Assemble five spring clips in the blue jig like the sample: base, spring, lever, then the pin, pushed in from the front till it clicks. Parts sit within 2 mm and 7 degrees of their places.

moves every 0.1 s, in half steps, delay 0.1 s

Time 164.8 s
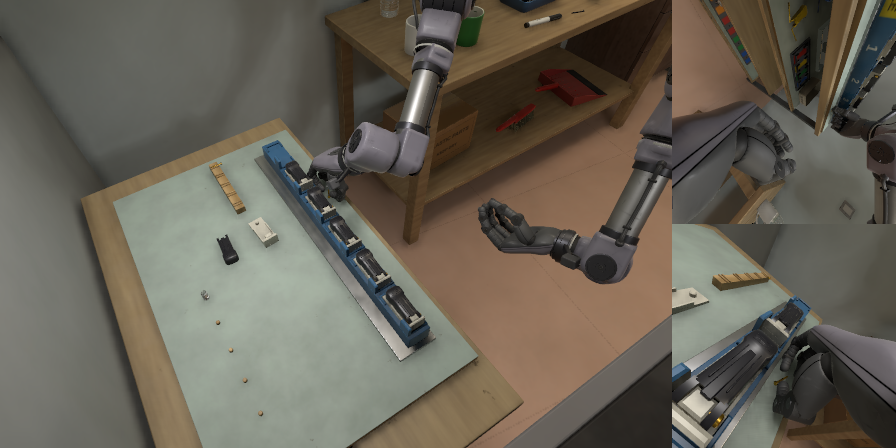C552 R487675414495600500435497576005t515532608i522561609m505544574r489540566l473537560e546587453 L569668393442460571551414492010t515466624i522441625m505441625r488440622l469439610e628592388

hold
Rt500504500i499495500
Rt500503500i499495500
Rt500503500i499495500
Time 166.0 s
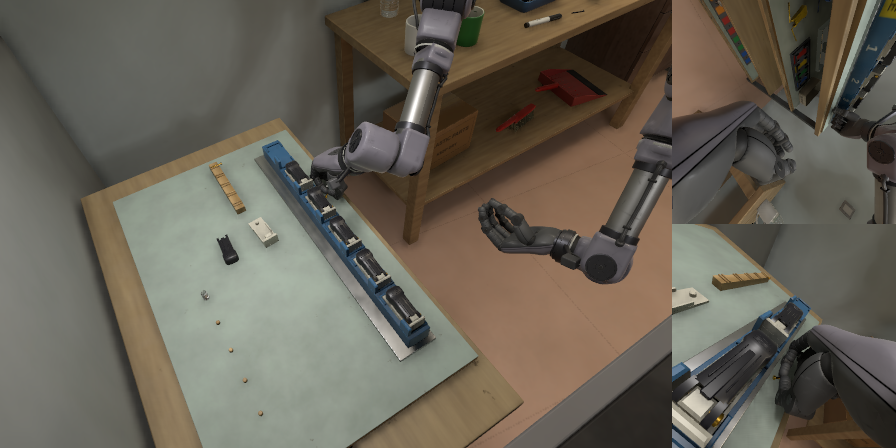C552 R488675414495600500435497576000t516540608i521551609m505544571r489540563l473537557e546587453 L569668393442460571551414492010t515466624i522441625m505441625r488440622l469439610e628592388

R499496499m500500497r500500497l500500498
Rt500502500i500498499m500500497r500501498l500501498
hold
R500500500m500501500r500501500l500501500
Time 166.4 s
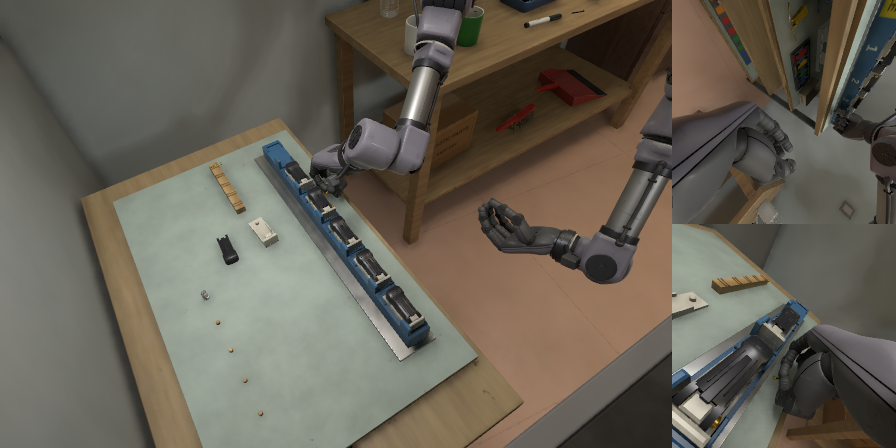C552 R487673414495600500435497576000t515540608i521551609m505544567r489540560l473538554e546587454 L569668393442460571551414492010t515466624i522441625m505441625r488440622l469439610e628592388

Rm500500501
R501484501
R501456501
R503430503
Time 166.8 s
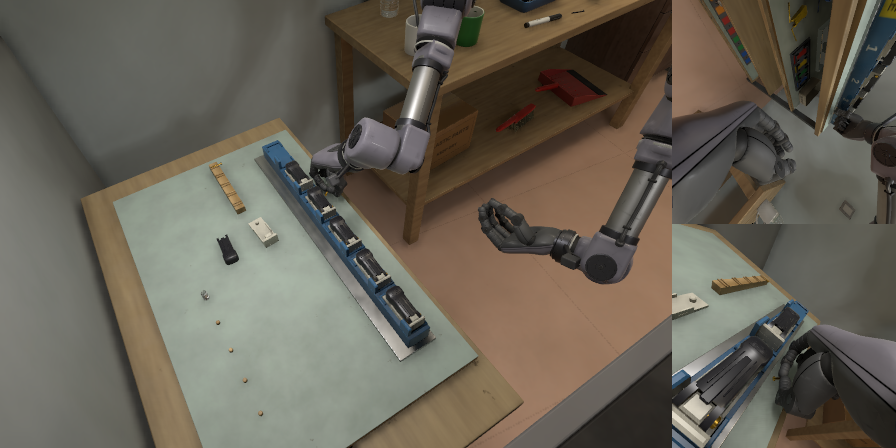C552 R488672414495600499435497576000t515540608i521551610m505544567r488541560l473539554e547587455 L569668393442460571551414492010t515466624i522441625m505441625r488440622l469439610e628592388

R504414504
R501414499500492500500t501503499i500497498
R494428486500478500500t501503498i500496498
R487450473500460500500t501504498m500500499r500500499l500501499
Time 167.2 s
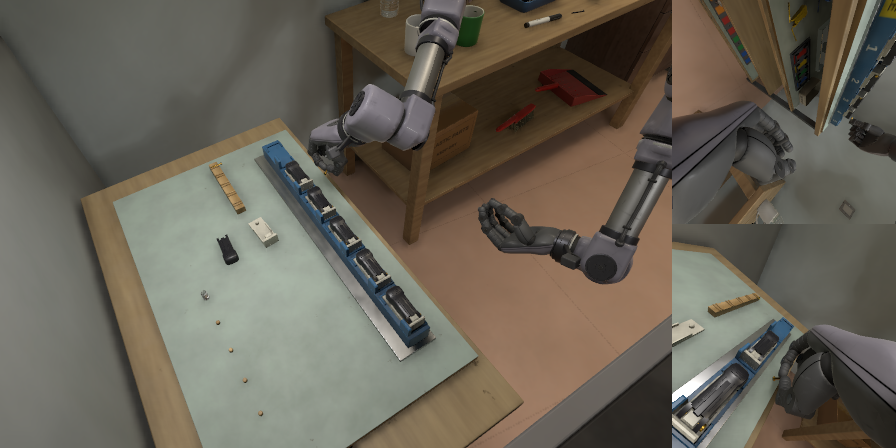C552 R488654414495600499432497573000t515540608i521551610m505544567r488541560l473539554e550582462 L569668393442460571551414492010t515466624i522441625m505441625r488440622l469439610e628592388

R481478462501446499500m500500498r500501499
R478496457501436499500i500496497
R477502455500434500500l500500499
R477502455500432500500
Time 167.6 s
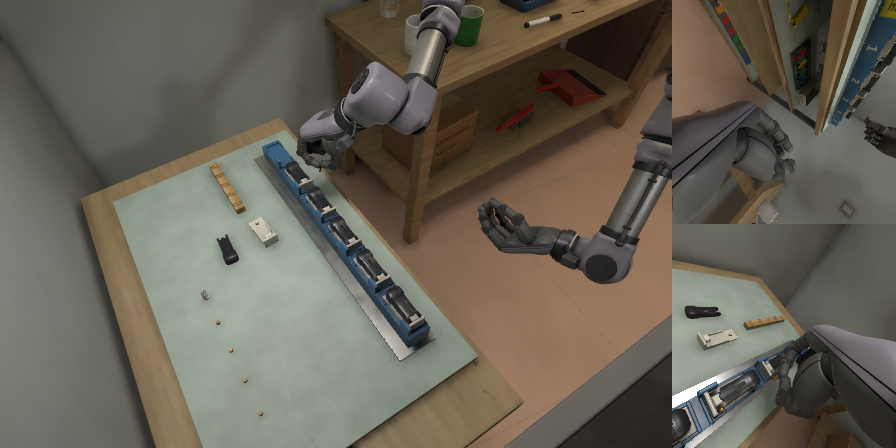C552 R485649407497600498411498546000t515540608i521551610m505544566r488542559l472539553e549581464 L569668393442460571551414492010t515466624i522441625m505441625r488440622l469439610e628592388

R478500454500432500500
R477500455500434500500
R475500454499432499500
R475500454499434499500
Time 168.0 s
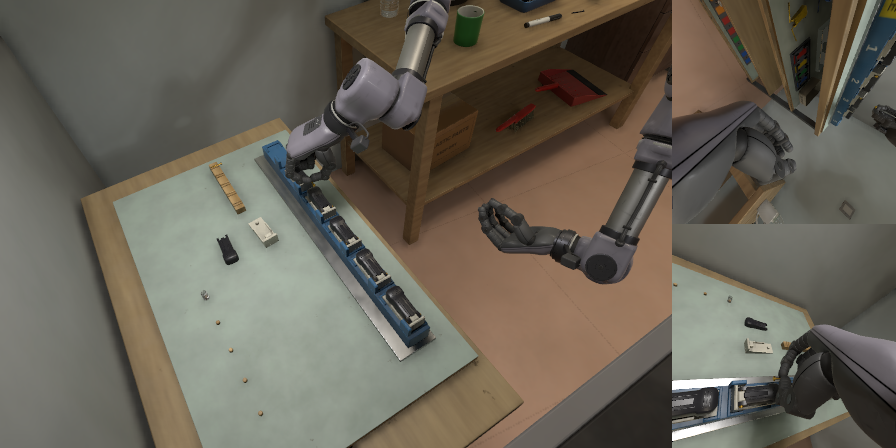C552 R480649397498600498400498499000t515540608i521551610m505544565r488542559l472539553e543580468 L569668393442460571551414492010t515466624i522441625m505441625r488440622l469439610e628592388

R477500452500432500500
R478500454500434500500
R477500455500434500500
R475500454500434500500
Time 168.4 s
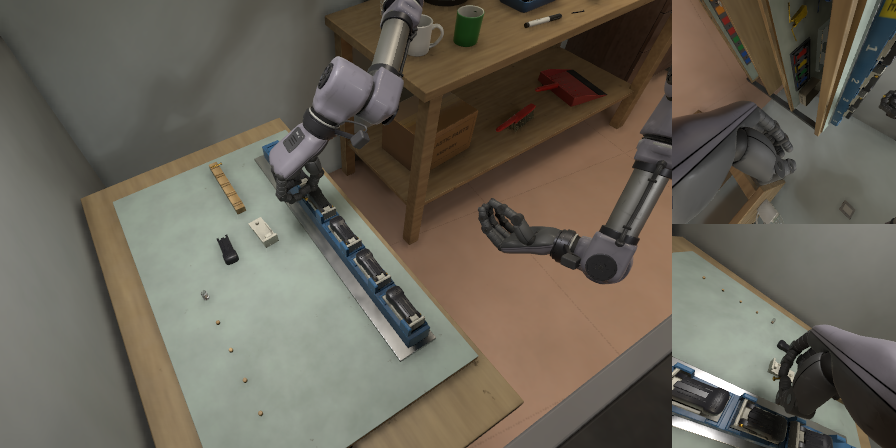C552 R475649386499600498416498446000t515540608i521551610m505544565r488542559l472539553e528578471 L569668393442460571551414492010t515466624i522441625m505441625r488440622l469439610e628592388

R475502454500434500500
R475506454501434499500
R475508454501434499500
R475510454500432500500
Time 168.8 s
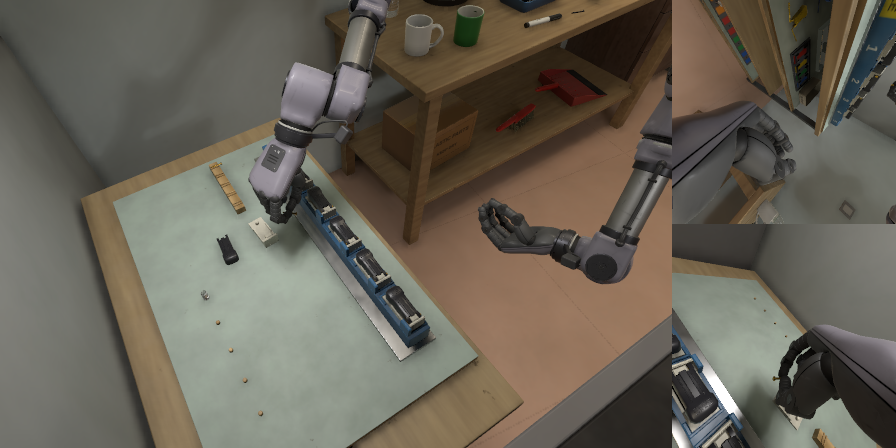C552 R470650377500600499446499416000t515540608i521551610m505544565r488542559l472539553e516577468 L569668393442460571551414492010t515466624i522441625m505441625r488440622l469439610e628592388

R478512457500434500500
R478516457501434501500
R477518452501432501500
R478520451500432500500
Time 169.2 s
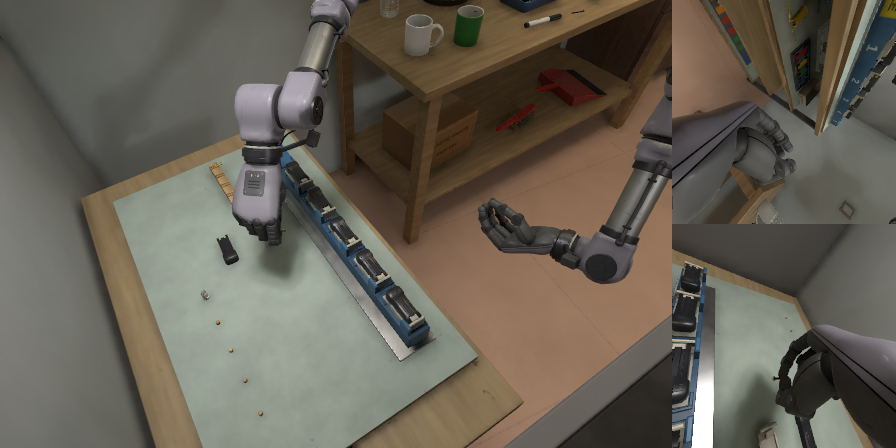C552 R465653368500600499491499400000t515540608i521551610m505544565r488542559l472539553e502577459 L569668393442460571551414492010t515466624i522441625m505441625r488440622l469439610e628592388

R478520454500432500500
R481534459500440500500
R485558469500456500500
R495574482500472500500
